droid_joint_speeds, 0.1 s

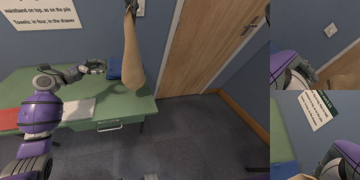R joints 140 33 -69 98 76 -84 23, 563 -58 1199, 29 -13 -95, 77 61 15, 0, tips 15 38 126, 19 51 126, 4 49 126, -12 47 122. L joints 54 21 -2 97 90 -61 34, 568 86 992, -10 -99 -8, -99 10 0, 42, tips 15 -18 124, 21 -76 125, 4 -75 125, -13 -76 121. Torso joints 369. Base. Head -9 49. Camera 182 -12 1245, 65 -10 -75, -15 -99 0

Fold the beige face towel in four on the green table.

[-0.14, 0.08, 0.16, -0.04, 0.25, 0.21, -0.62, 1.00, 0.000, 0.000, 0.000, 0.000, 0.000, 0.000, 0.000, 0.000, 0.000, 0.000, 0.000, 0.000, 0.03, 0.01, 0.01, -0.07, 0.07, -0.06, -0.08, 0.56, 0.000, 0.000, 0.000, 0.000, 0.000, 0.000, 0.000, 0.000, 0.000, 0.000, 0.000, 0.000, 0.000, 0.000, 0.000, 0.00, 0.00, 0.00]
